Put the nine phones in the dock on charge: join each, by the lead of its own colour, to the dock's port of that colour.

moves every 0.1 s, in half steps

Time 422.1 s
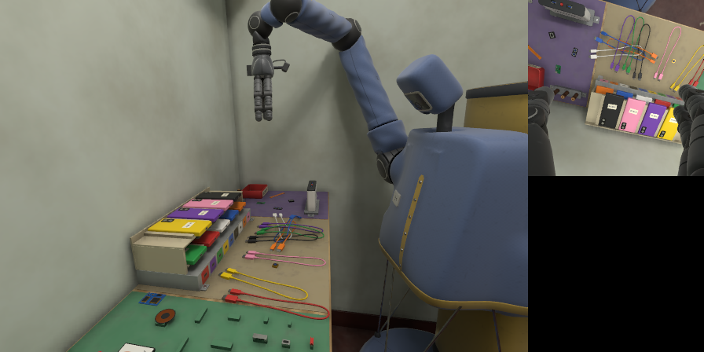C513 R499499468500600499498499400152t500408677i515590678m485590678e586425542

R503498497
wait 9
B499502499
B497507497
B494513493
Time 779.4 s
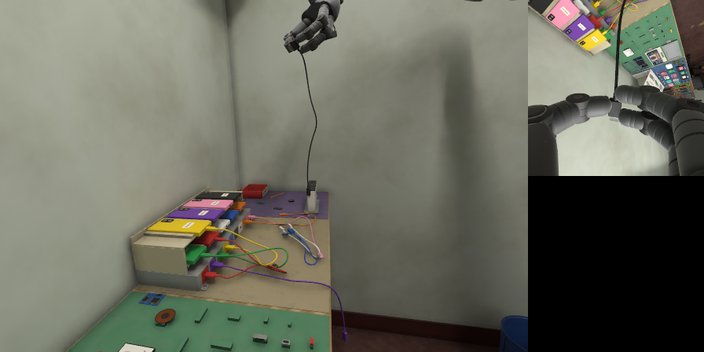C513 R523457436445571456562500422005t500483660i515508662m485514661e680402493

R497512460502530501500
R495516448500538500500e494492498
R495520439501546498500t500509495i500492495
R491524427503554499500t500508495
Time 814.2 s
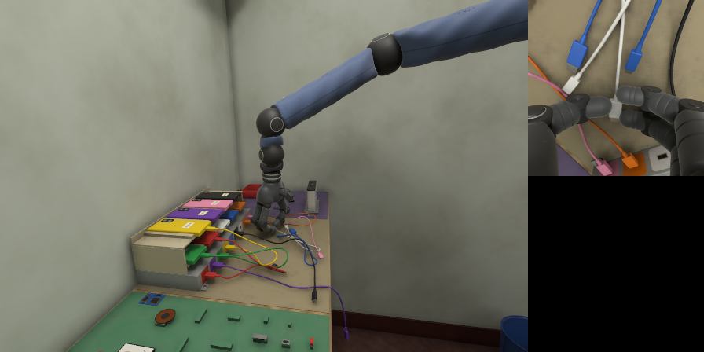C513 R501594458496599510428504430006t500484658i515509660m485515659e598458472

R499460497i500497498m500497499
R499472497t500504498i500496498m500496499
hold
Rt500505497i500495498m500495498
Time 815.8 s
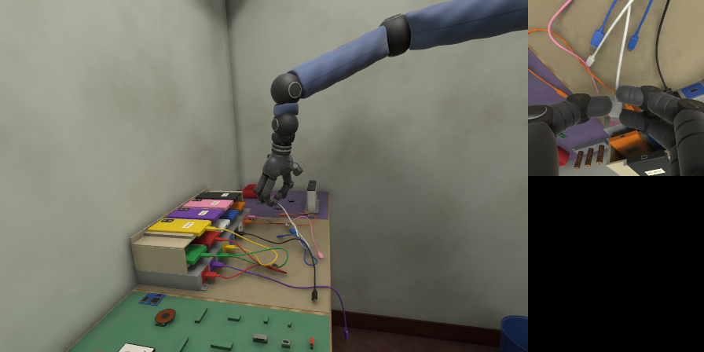C513 R503568458481596522428502431006t500484659i515509661m485515660e608443479

R510400502515502517500e531448515
R512390503515504517500e535446515
R511376505516504518500e536442513
R513372505517504516500e532436507
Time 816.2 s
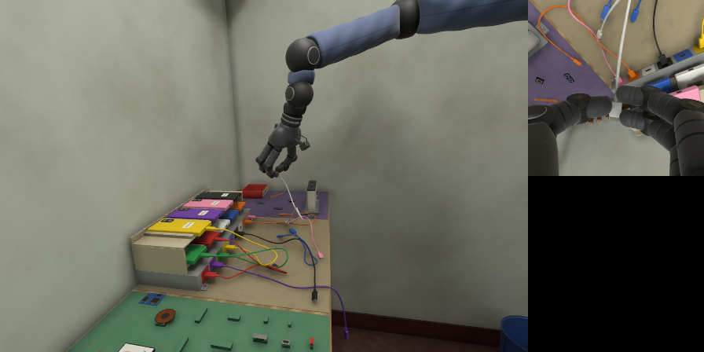C513 R505543460469589534426500432006t500484659i515509661m485515660e616429483

R512374507517506516500e529438503
R511372505516506513500e523436497
R514376502515508511500e518438492
R521382496513510510500e514440488
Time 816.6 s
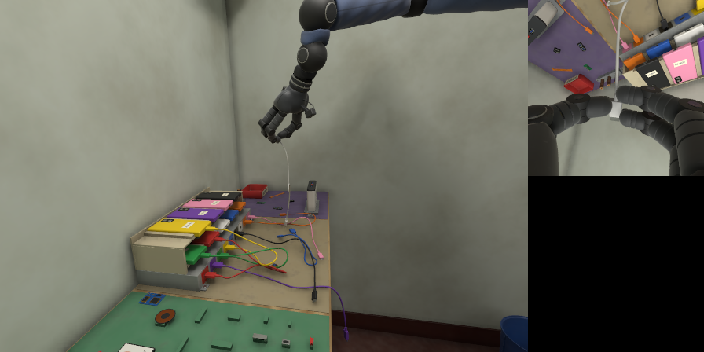C513 R508515461462581545423500436006t500484659i515509661m485515660e623414482

R528392490512512507500e509440484
R530404484510514506500e500430474
R529416482508514506500e497410460
R530426480507512503500e500394448
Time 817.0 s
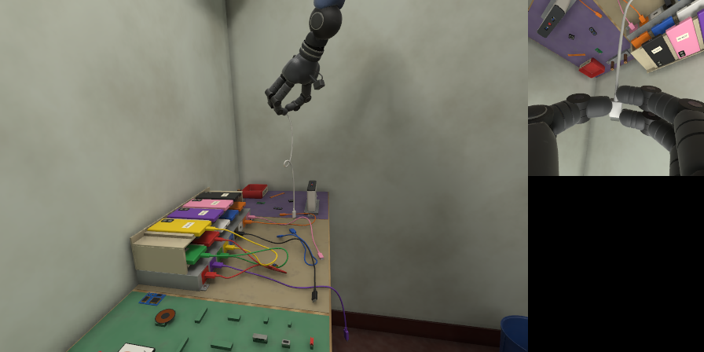C513 R515495458462575554418499443006t500484659i515509661m485515660e624397477

R531436478508512501500e499392439
R529446477506510500500e497404438
R529456477504510500500e500418444
R529466477502510501500e500432448
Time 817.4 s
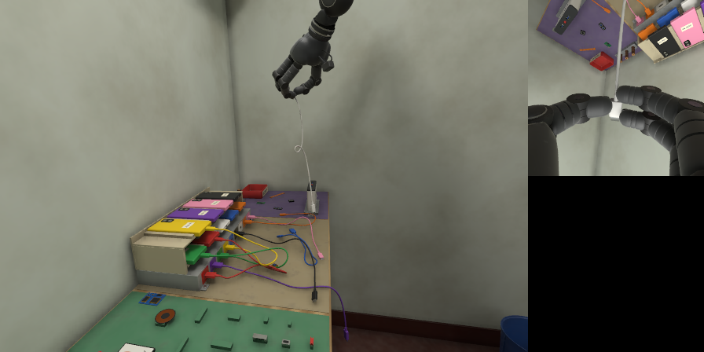C513 R521484454465572560414500449006t500484659i515509661m485515660e625374463

R527478477500510500500e497440449
R523486477501508498500e495452455
R517494479e493468465
R512498486500502500500e495484481
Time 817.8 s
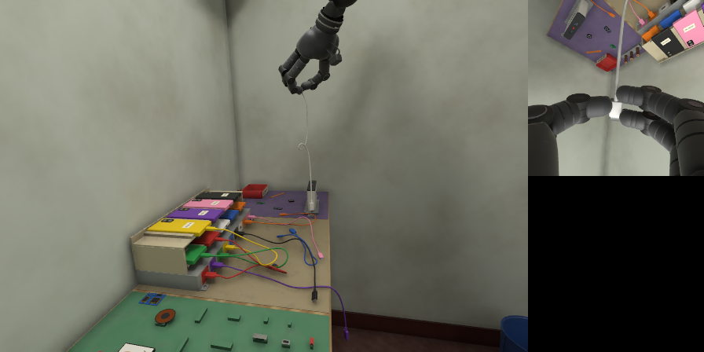C513 R525482450468572562411500453006t500484659i515509661m485515660e624361451

R506498492500502500500
hold
hold
hold
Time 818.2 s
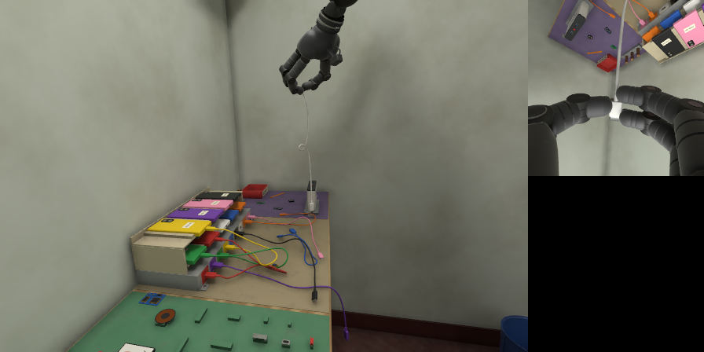C513 R526483450468572562411500454006t500484659i515509661m485515660e623361451

hold
hold
hold
hold
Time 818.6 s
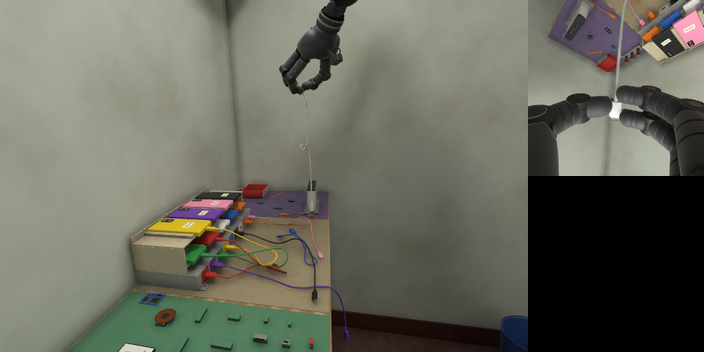C513 R526483449468572562411500454006t500484659i515509661m485515660e623361451

hold
hold
hold
hold
hold
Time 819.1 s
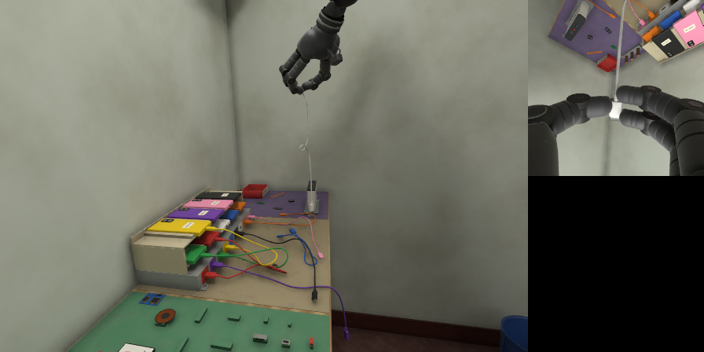C513 R526483450468572562411500454006t500484659i515509661m485515660e623361451

hold
R500520506494494498500
R499548519488488493500
R502574538483478489500e548568587
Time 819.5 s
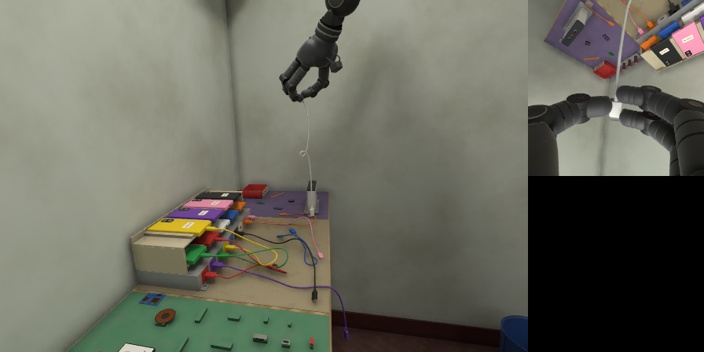C513 R525490453467577555415501448006t500484659i515509661m485515660e626366457

R503586551481468488500e571580601
R506582559483458489500e590588607
R508574564487452490500e602590603
R506572563489448491500e601592592
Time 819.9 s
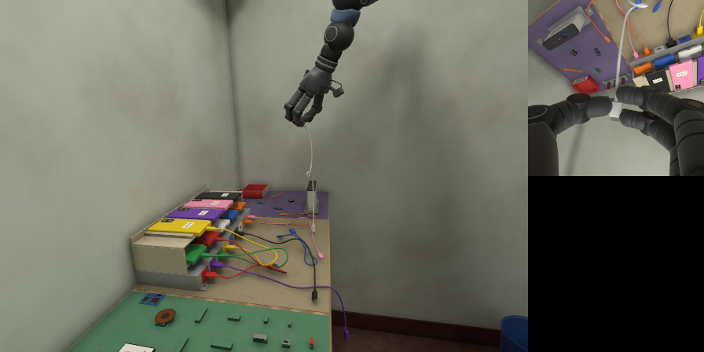C513 R526509467461585535435501424006t500484659i515509661m485515660e643383477

R503572562490444492500e590590574
R496580561492440492500e571586560
R483586556493436491500e536578543
R471594549496434490500e497568527
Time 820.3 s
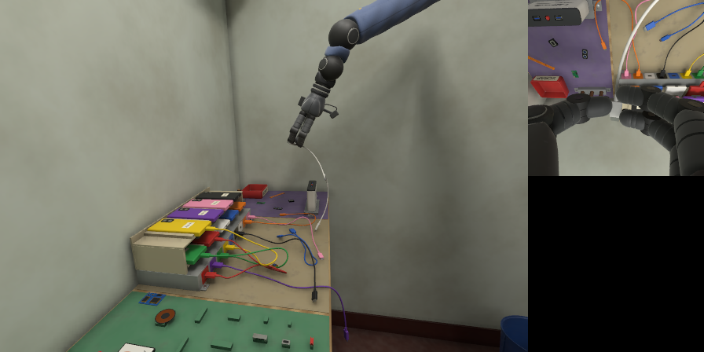C513 R524529480458590511476501403006t500484659i515509661m485515660e656399489

R462600540498434490500e462564514
R455600529499436491500e433554500
R452598512499444491500e406550487
R448596494502452490500e389552476
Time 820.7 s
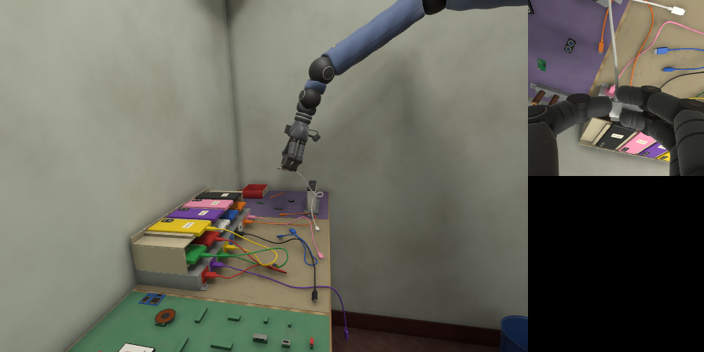C513 R514552485465593492521499402006t500484659i515509661m485515660e641410489

R443594474505460489500e378554465
R443588459505470489500e387566464
R441580449506480492500e410594476
R446578443508490492500e431614484
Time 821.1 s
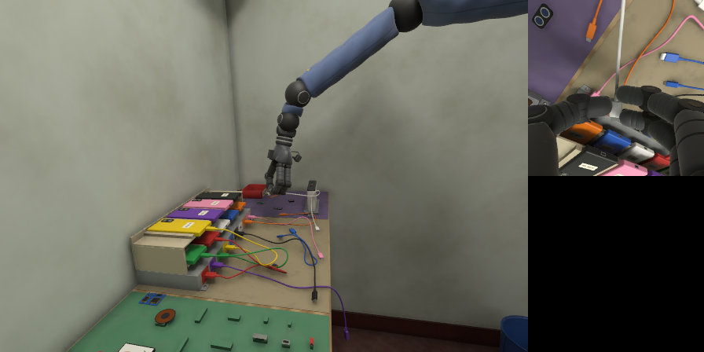C513 R501572477476596489541500409006t500484659i515509661m485515660e618424483

R454574440507508494500e443616485
R459566437509528495500e456614486
R470554438510548498500e460590481
R479546437512560498500e451566471
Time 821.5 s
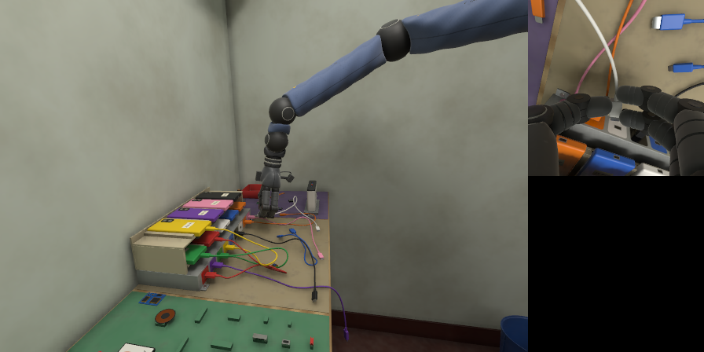C513 R493587464478598500516504401006t500484659i515509661m485515660e607447479

R483536441512564498500e443552461
R481528453510558498500e443540455
R470516473505538498500
R470506490503518499500
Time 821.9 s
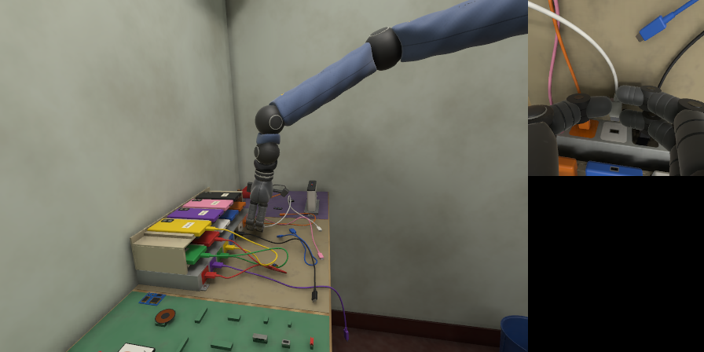C513 R488593456483598512480509402006t500484659i515509661m485515660e596454471

R486502496
R496494498
hold
hold
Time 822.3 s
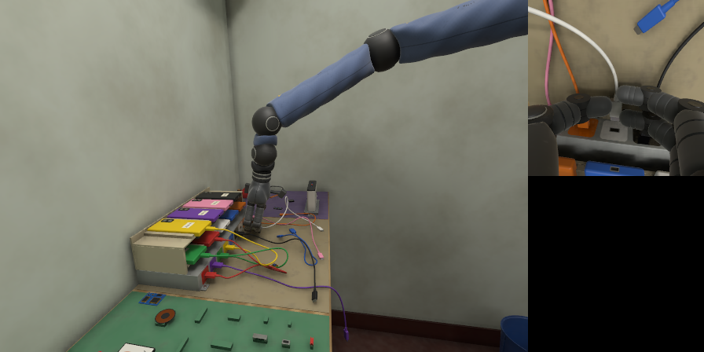C513 R487593457483598513479509403006t500484659i515509661m485515660e594455469

hold
hold
R499498497
R498496499
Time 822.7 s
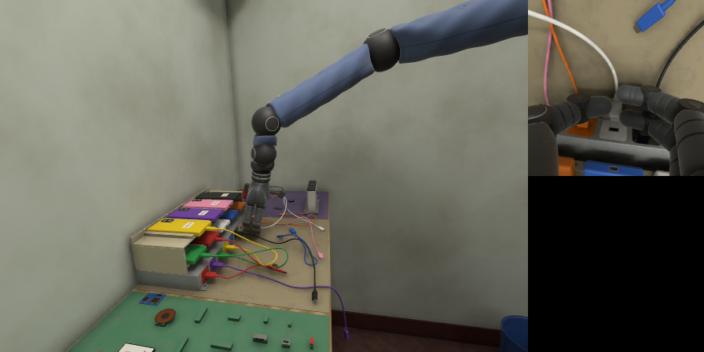C513 R486593457483598513479509403006t500484659i515509661m485515660e594455469

hold
hold
hold
R490496498501500498500
R480496500502500496500
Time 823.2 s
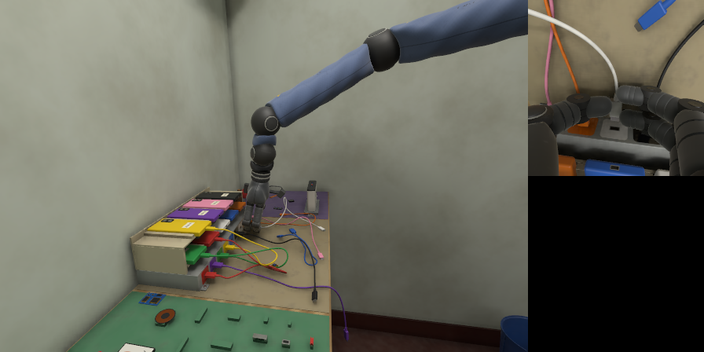C513 R485593457483598513479509403006t500484659i515509661m485515660e593456468

R478496500
R484496502
R491496501
R496496500
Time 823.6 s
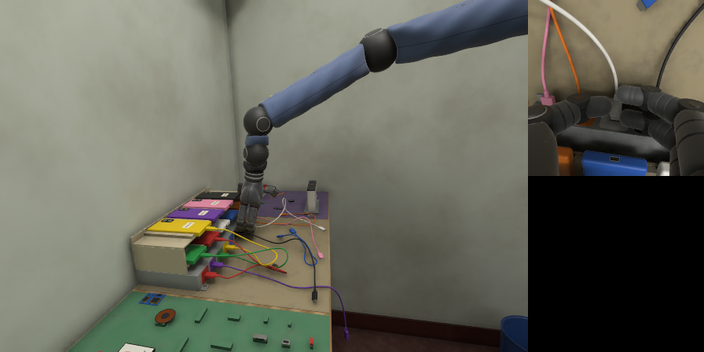C513 R481593458484598513479510403006t500484659i515509661m485515660e589456465

hold
hold
R496498498t500511494i500490495m500490495
R494498500497502501500t500517489i500486491m500485492
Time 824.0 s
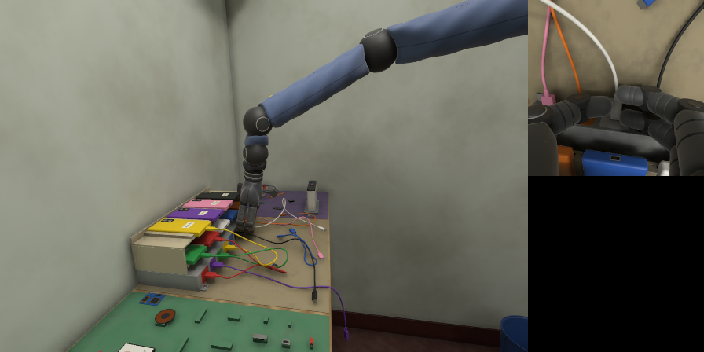C513 R481593458484598513479510403006t500484659i515509661m485515660e589456464

R494496500495502502500t500519488i500484490m500483491
R496498500497500501500t500520487i500483489
R494498498510500498500
R493498497519500497500m500482490
